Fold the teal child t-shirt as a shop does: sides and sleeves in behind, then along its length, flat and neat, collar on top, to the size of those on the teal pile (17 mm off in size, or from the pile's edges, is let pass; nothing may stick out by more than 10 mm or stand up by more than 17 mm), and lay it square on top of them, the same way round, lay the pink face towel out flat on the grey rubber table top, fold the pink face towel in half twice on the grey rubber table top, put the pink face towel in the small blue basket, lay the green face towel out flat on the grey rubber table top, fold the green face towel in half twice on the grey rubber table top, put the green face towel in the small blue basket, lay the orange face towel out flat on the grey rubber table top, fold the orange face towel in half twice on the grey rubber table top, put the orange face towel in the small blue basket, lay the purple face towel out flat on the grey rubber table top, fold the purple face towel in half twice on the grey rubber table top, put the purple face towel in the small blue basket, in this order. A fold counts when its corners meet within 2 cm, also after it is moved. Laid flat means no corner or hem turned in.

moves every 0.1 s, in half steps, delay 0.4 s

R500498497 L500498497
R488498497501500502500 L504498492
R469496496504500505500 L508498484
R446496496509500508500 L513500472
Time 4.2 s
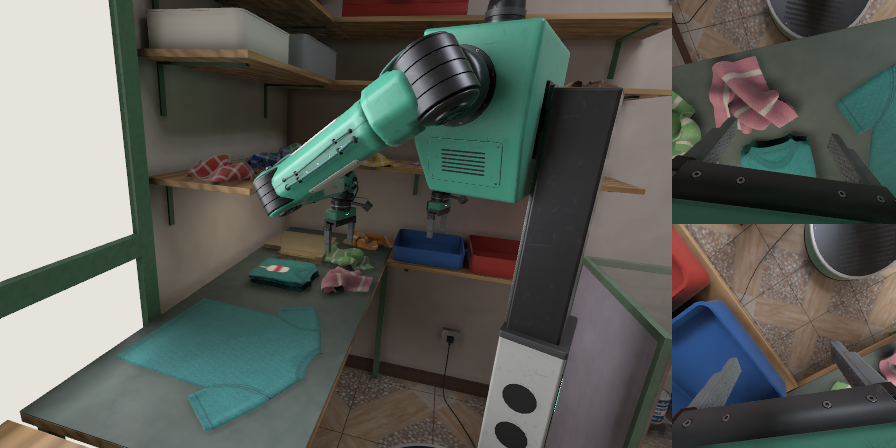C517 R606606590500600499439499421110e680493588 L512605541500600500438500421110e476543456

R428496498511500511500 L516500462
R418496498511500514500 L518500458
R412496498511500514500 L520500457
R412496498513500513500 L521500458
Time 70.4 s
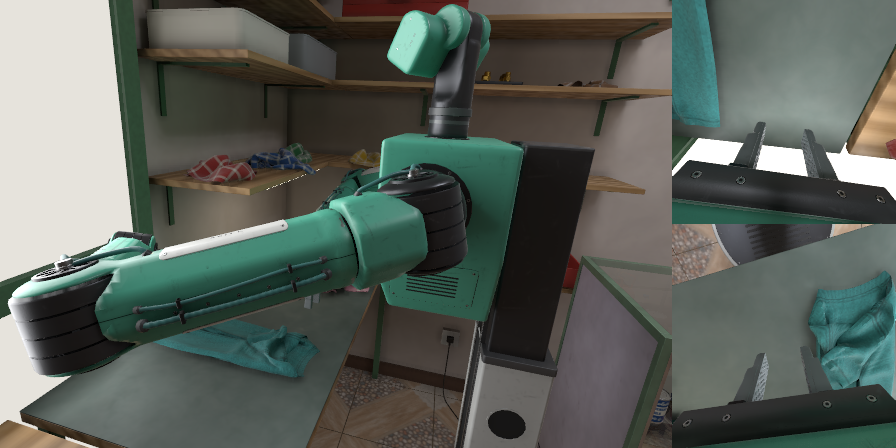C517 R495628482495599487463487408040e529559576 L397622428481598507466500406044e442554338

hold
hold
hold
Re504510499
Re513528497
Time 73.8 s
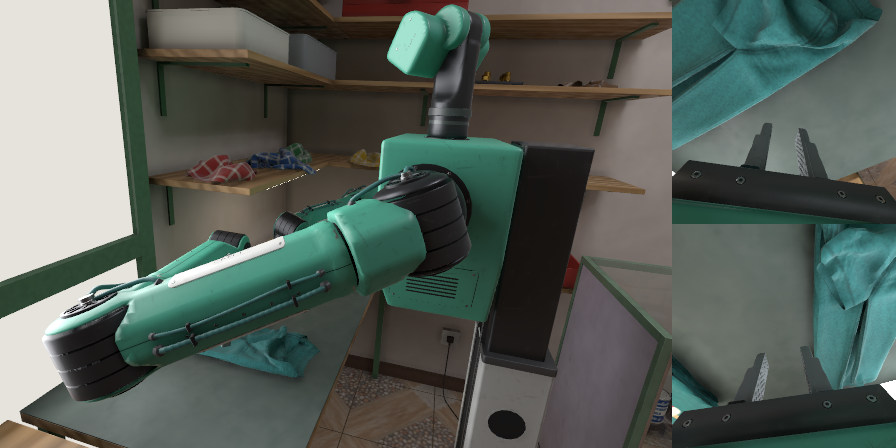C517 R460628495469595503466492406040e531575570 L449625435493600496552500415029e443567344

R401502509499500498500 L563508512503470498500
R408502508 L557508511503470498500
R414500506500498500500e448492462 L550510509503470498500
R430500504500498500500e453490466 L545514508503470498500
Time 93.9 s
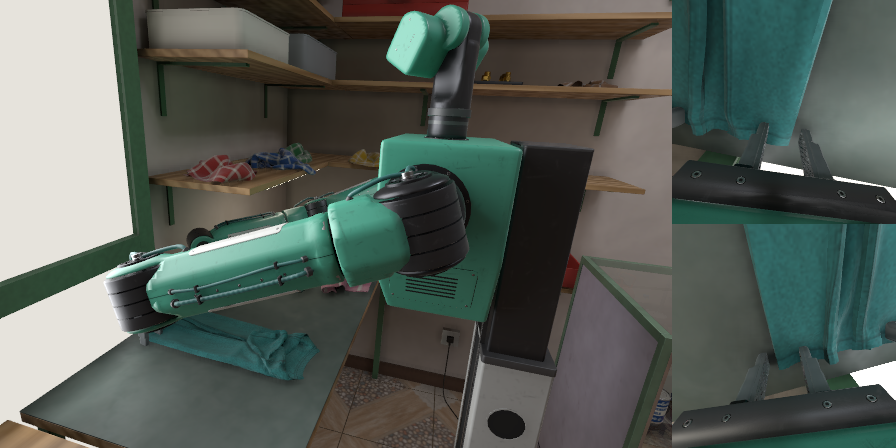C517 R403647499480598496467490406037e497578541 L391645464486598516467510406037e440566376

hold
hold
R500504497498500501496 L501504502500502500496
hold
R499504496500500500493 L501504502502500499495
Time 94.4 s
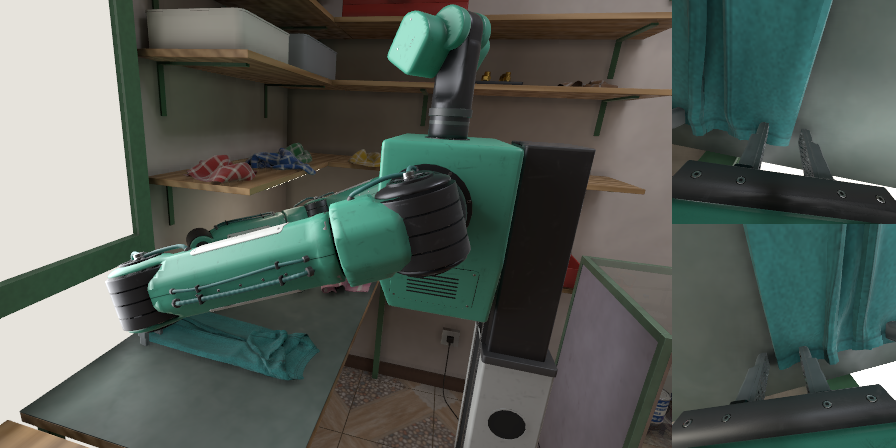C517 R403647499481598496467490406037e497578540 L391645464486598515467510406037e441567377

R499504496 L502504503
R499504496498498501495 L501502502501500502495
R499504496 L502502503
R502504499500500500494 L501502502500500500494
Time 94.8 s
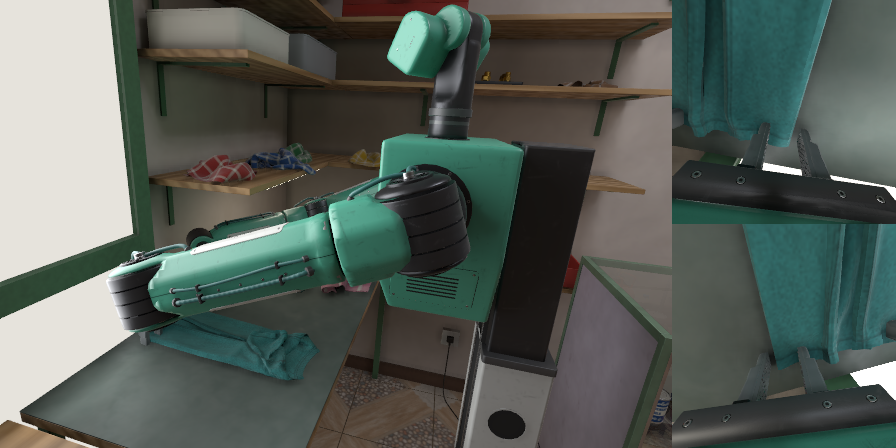C517 R403647499481598496467490406034e497578540 L391645464486598515467510406034e441567377

R500504497
R502504499500500500496 L503504500500500500495
R500504497
R502506499503500500495 L503504500498500501495
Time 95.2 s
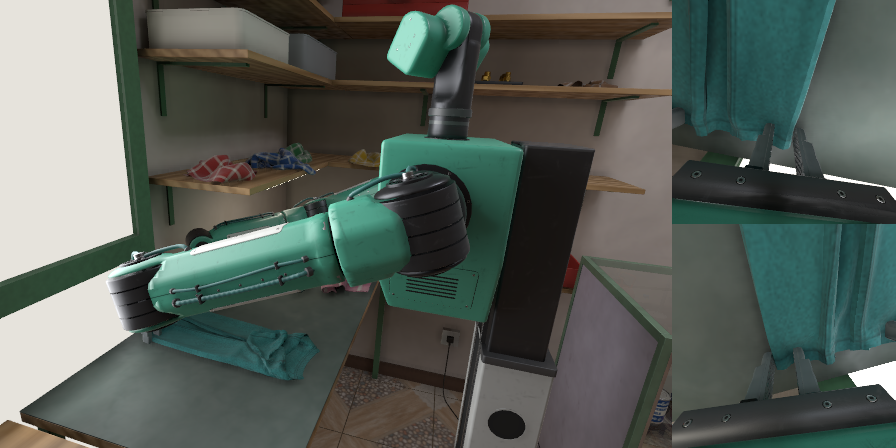C517 R402647498481598496468489406024e497578540 L391645465486598516467510406024e441567377

R502504499 L501504502
R503506500502502499497 L501504502500500500497
R502506499
R502506499500500500500 L503504500500500500504
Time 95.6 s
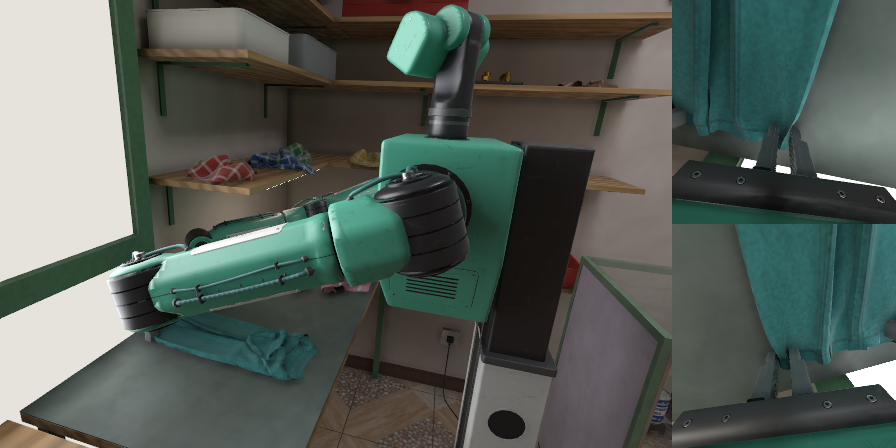C517 R402647498480598495468489406014e497578540 L392645466487598516467511406014e441567377

R503506500
R503504500 L503504500500500500495
hold
R503506500
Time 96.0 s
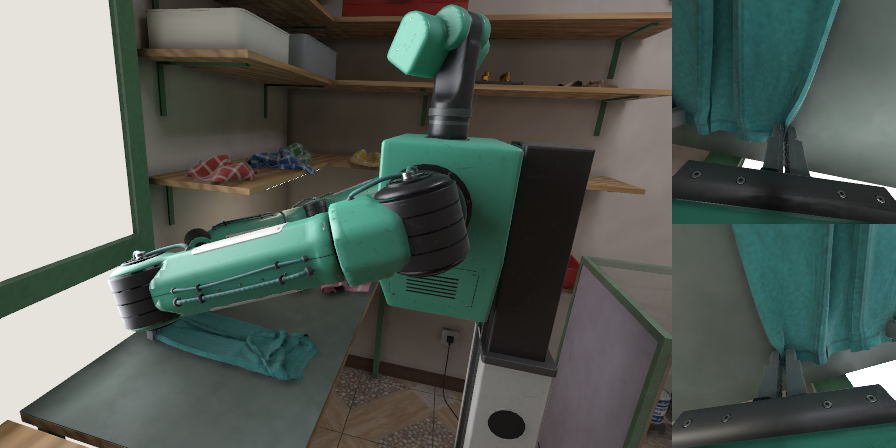C517 R402647497481598496467490406006e496578539 L392645466487598516467511406003e441567378

hold
hold
hold
hold
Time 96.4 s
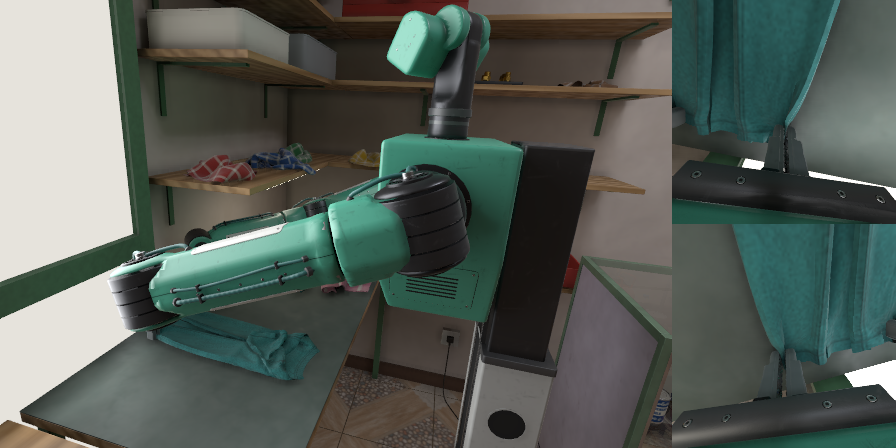C517 R402647497480598496467489406006e496578539 L392645466486598516467511406002e441567378

hold
hold
hold
hold
L503502500
hold
L503504500
hold
R503504500
hold
R503506500
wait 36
R506492501502500506500 L504492499502500506500
R510476500504502515500 L506476498505498514500
R516458498508504524500 L511458494510498523500
R524446494509504528500 L518446491511498527500
R530446489508504527500 L527444486510498525500
R536452487508504524500 L535450486510498523500
R542456485507502522500 L541456484509498521500
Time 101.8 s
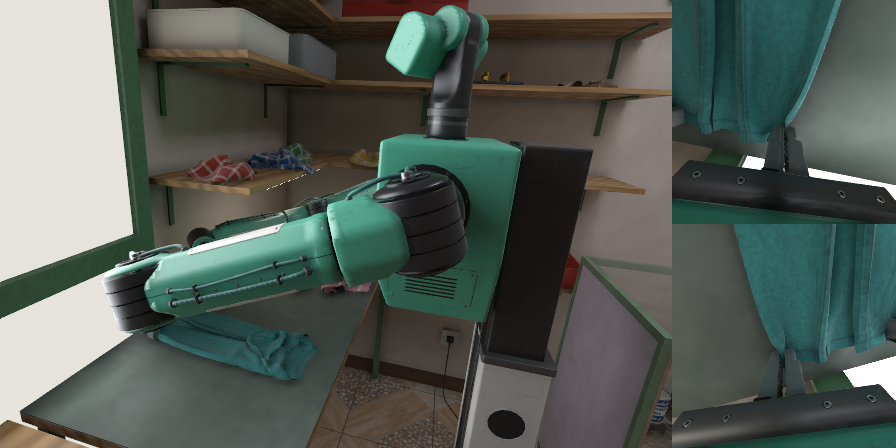C517 R403645497475597497467489406005e499578542 L392644466482597517467511406002e440566375

R548460483508502519500e525498526 L549460482508498519500
R554464481506502518500e523496523 L554464481506496518500
R554468478505502516500 L555468480505496516500
R557474479504502512500 L555472480504498512500
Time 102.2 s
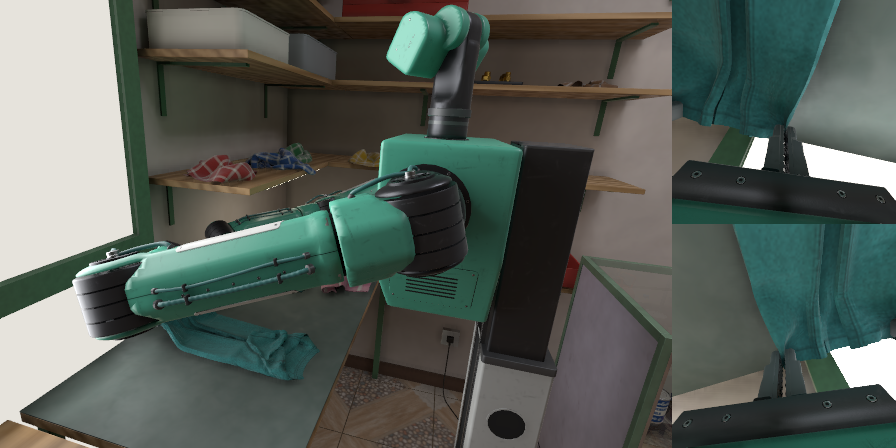C517 R408635496459591504467488406005e506578551 L397634464465591523467511406002e439561362

R557476479503502508500 L558476480503500508500
R557478479504500505500 L560478479502500506500
R557482479504500505500 L557482479501500504500
R548488483501500504500 L548488483501500504500
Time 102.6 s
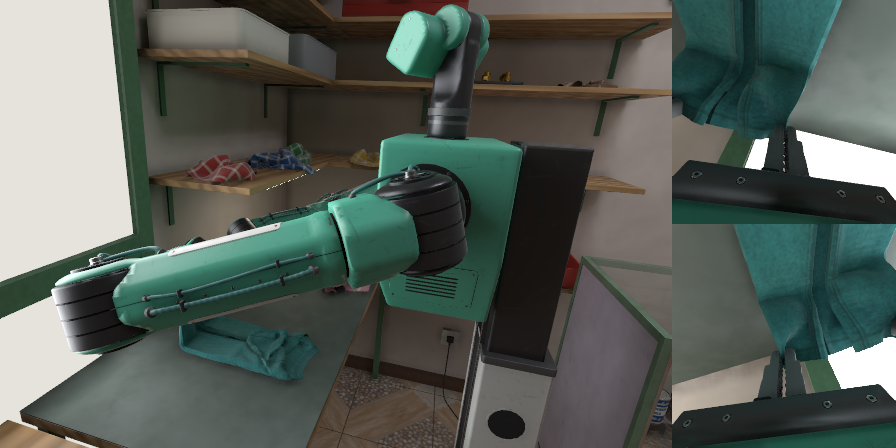C517 R420626491444583509467488406005e512577557 L409624459451583528467512406002e439560354

R533492487500500503500e505500504 L534492489
R518498494 L516496495
hold
L502500499
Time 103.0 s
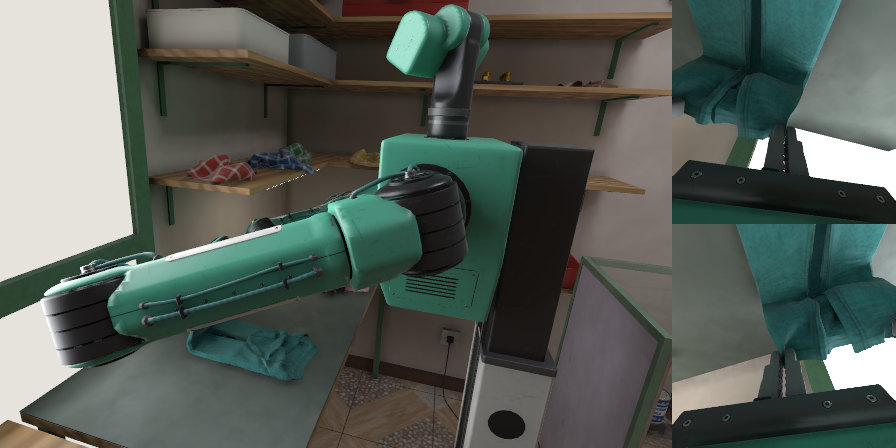C517 R432621487440579511467489406005e516579559 L421620455447579529467512407002e440560348

hold
R502496499
hold
B496500500
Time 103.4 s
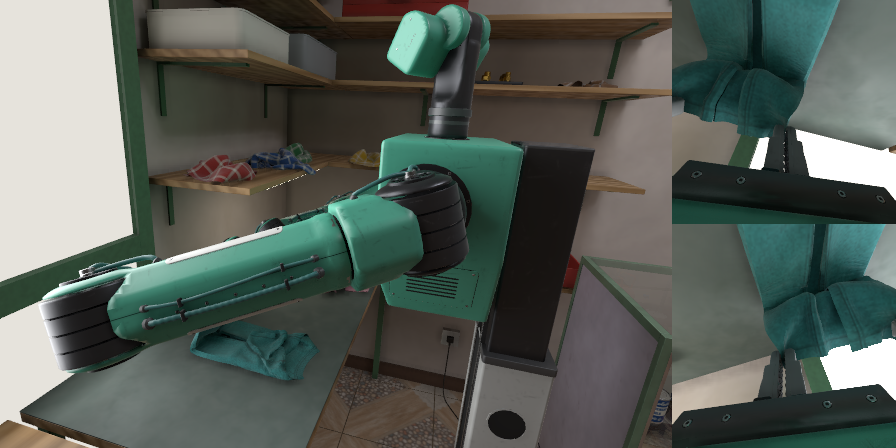C517 R437621485439579511467488406005e517580560 L426619453446579530466512407002e441560347

B484501500
R506498498501500502500 B468502500
B456502500
B450502500
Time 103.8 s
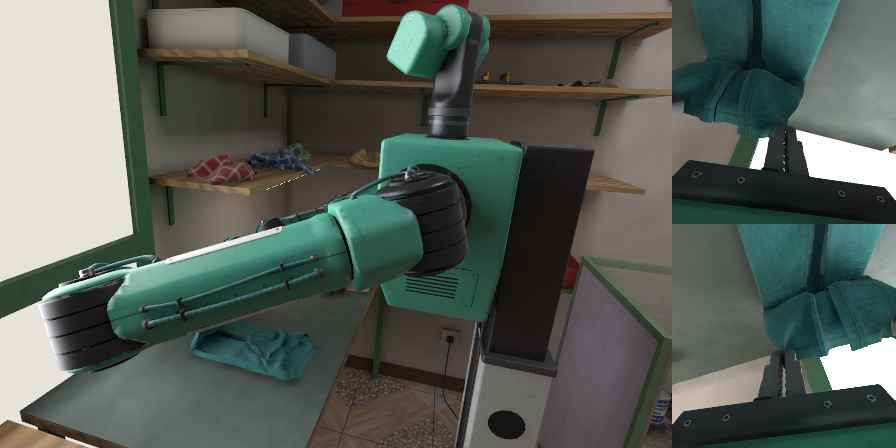C517 R437621485439579511467488406005e517579560 L426619453446579530466512407002e441560347

B450503500
R494502502 L496502501500498500500 B458503500
B472501500
L494504502500500500500 B489500500
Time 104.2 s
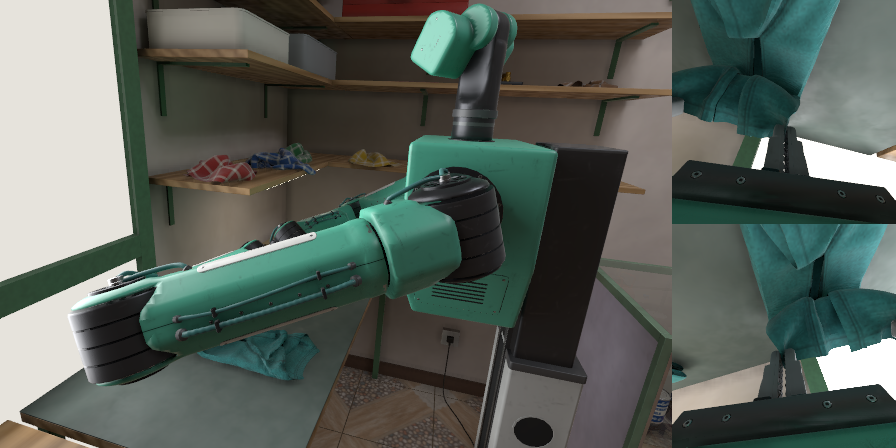C517 R451620480439578512467488406005e529580556 L440619448446579530466512407002e452560343

L495504504
hold
hold
hold
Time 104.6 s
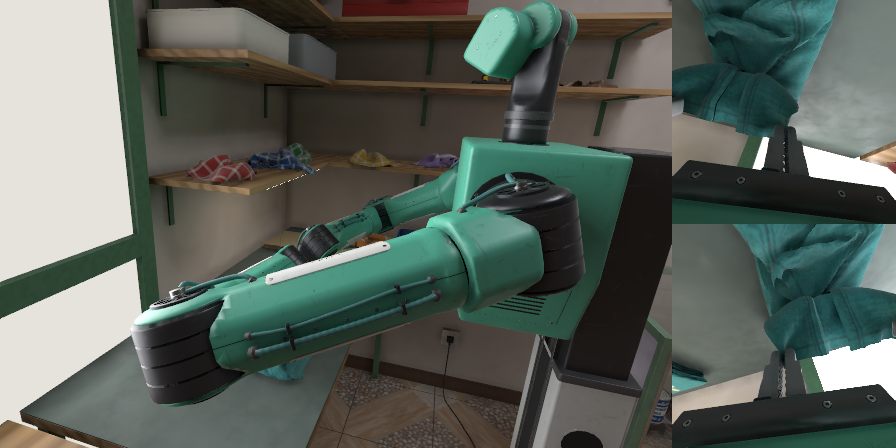C517 R466620475439578512467488406005e546580549 L455619443445578529467512406002e469561337

hold
hold
hold
hold
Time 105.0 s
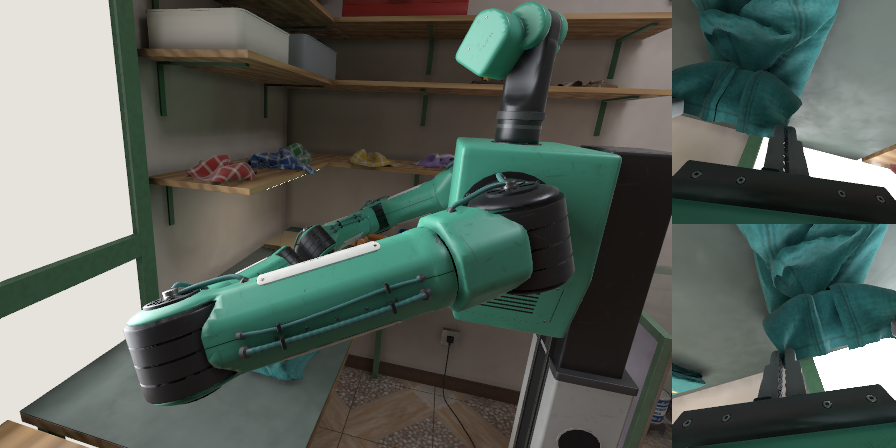C517 R465621476439578512467488406005e546580550 L454619444445579529467512406002e469561337

hold
R514498495501500504500 L514498495501500502500
R524500492502500506500 L523500490501500504500
R534504489503502508500 L533504487503500508500
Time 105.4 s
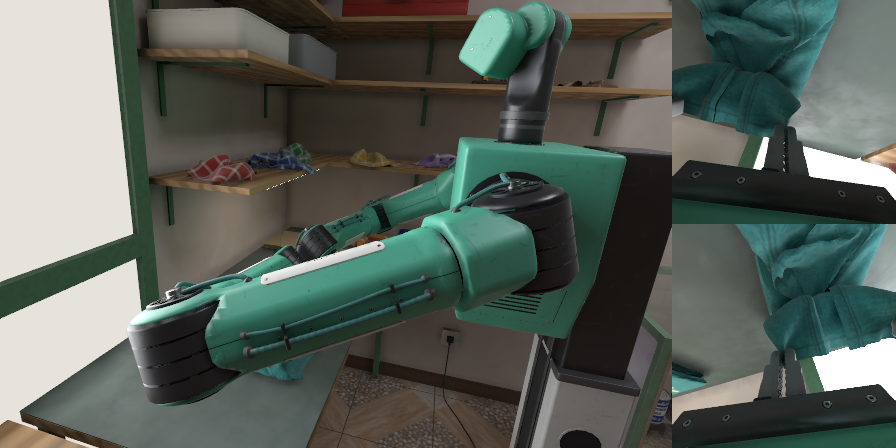C517 R465621475439578512467488406005e546580549 L454619443445578529467512406002e469561337

R540506486503502510500 L541506484503498508500
R543510484504502512500 L542508482502498509500
R542512485504502512500 L542510482503498510500
R540512486504502512500e512518496 L542512485505498509500e504514502
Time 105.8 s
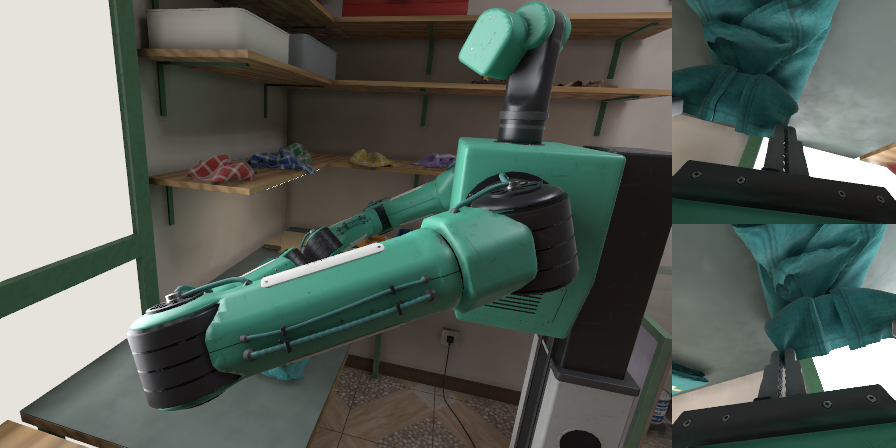C517 R468621474437576512467488406005e547581550 L457619442444577530467512407002e470561337

R540512486504502512500e511516494 L543512490503500508500e476448534
R539516485504502512500 L542514492503500508500e450372582
R539518488504502512500 L538516491502500506500e455338631
R539520488505502514500e509518495 L537520486499498506500e476344658
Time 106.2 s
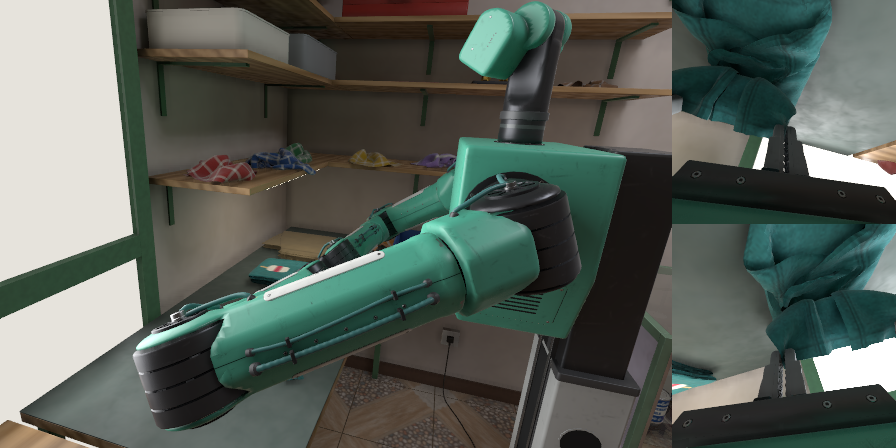C517 R476623472431571515467488406005e551586549 L465621439439573531467512406002e472566335

R537522486505502514500e517526489 L535522483499498506500e502374666
R530518489505502509500 L527518486501498504500e515420633
R521514491503500508500 L520512490501498504500e517460591
R511506494 Le509486541
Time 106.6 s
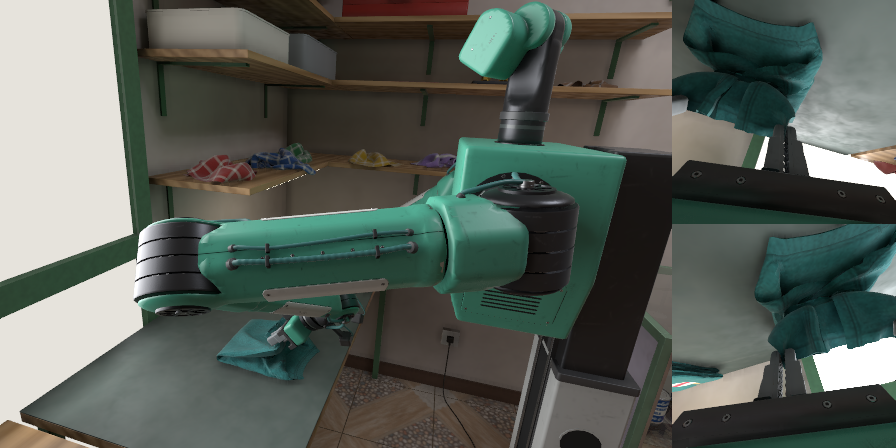C517 R486627468425563519466488407005e554590547 L475626436434568533466513407002e464545351

hold
hold
hold
hold
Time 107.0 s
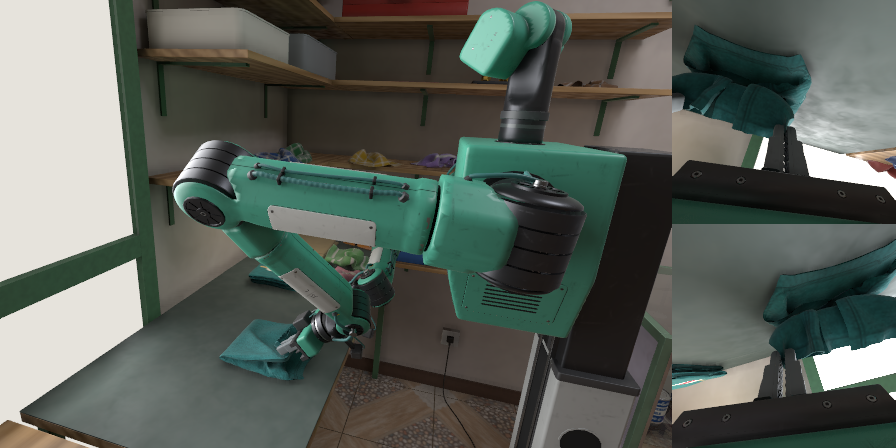C517 R491631466420557521467488406005e557595545 L480630434431565533467512406002e466526380

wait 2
L503500498
R505500496501500502500 L508500497e501494507
R511500494502502503507 L512500496500502500510e504498512
R518502496501502504500 L515500493500502500509e504500512
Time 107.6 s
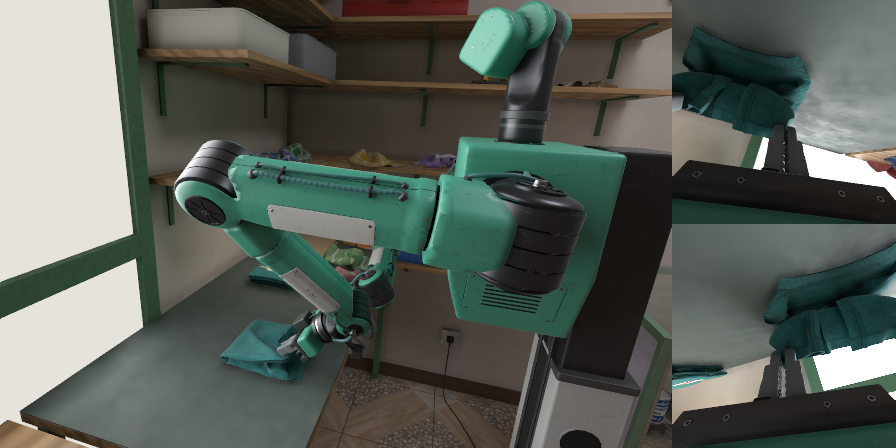C517 R491631467420557521467488406005e558595545 L480629434431565532467512406002e466526381

R520502497501500504526 L517502489500500500523e501498512
R522502498 L517502486499498498500e501504504
R521500501502500499506 L518500484499498498514e498504497
R521498501500500497500 L518498484499500498500e497504492
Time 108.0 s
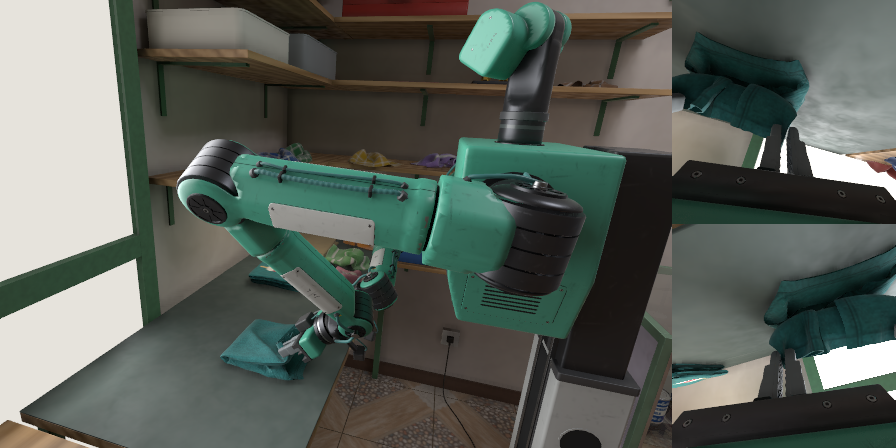C517 R492631466420556522466488407005e558596545 L481630433431565533467512406008e467526382

R522496498499500496503 L516496485499502496500
R519494498 L514496489
R513494497499500498500 L512494493500500497500
hold
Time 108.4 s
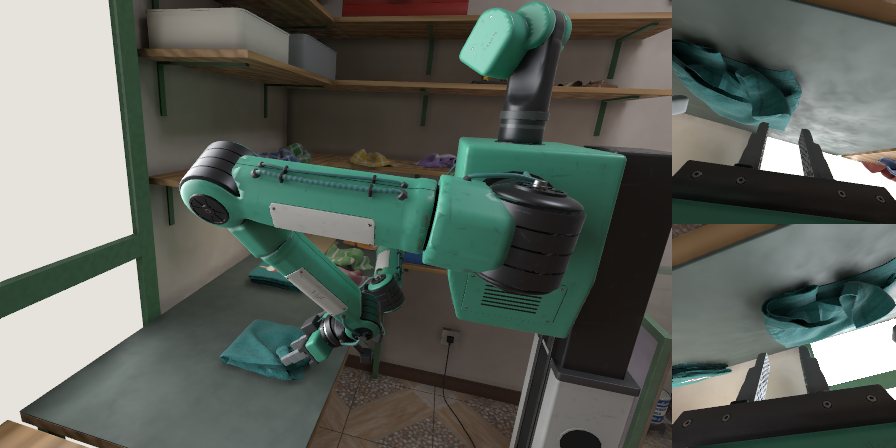C517 R497632466419555522467488407037e560597545 L485630430432566532467512406037e467527384

R502498499 L503498498500500500503
hold
hold
hold
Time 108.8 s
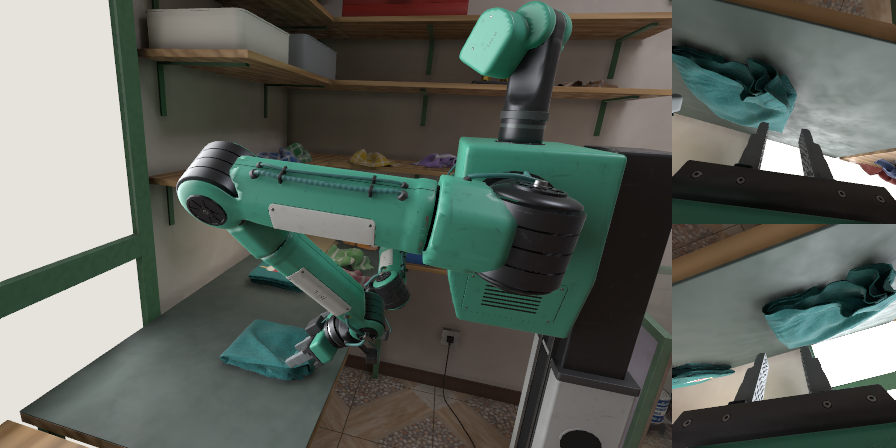C517 R500631466420557521466488407040e561597546 L487629429434568532467512406037e467527382

hold
hold
hold
L502500499
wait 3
R500490497498498491500 L499492488498502494500
R500480497498498484503 L496484478494502489500e489472443
R498470494497498477500 L490476465492502483500e486474397
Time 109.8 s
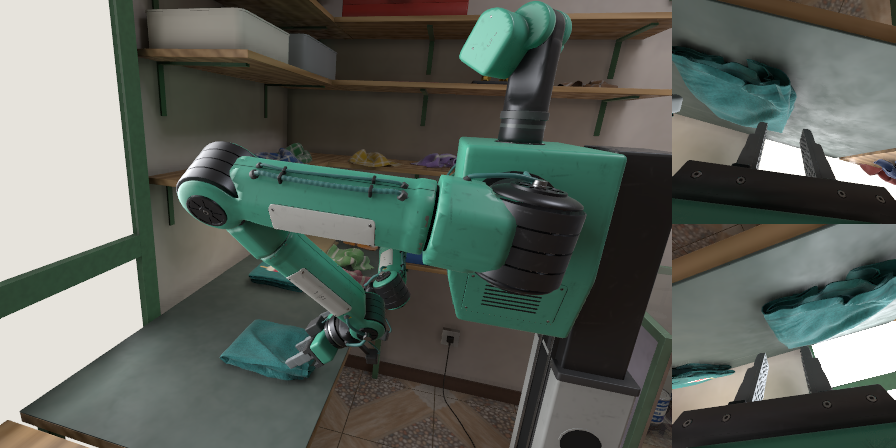C517 R500631466420557521466488407040e561597546 L487630429434568532467512406040e467527382

R494466489495498471500 L484474454488502479500e490470373
R492470486495498468500 L478476449487502477500e498468364
R492478486497496470500 L477482447489504476500e509476361
R491488482495498471500 L477490444496504475500e519488351
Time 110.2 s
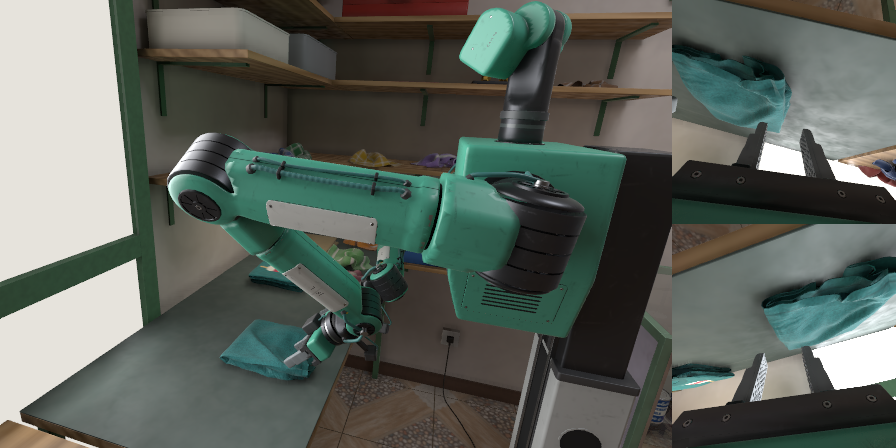C517 R500628466425563520466490406043e560596546 L487628426438572531467511406040e466524377

R490496480495500471500 L474496444502504473500e531498344
R485502471496500472500 L468500439506506472500e547506342
R482502464498500474503 L464500437512506473500e559506348
R479500453498500474500 L458500434513506472500e567502364
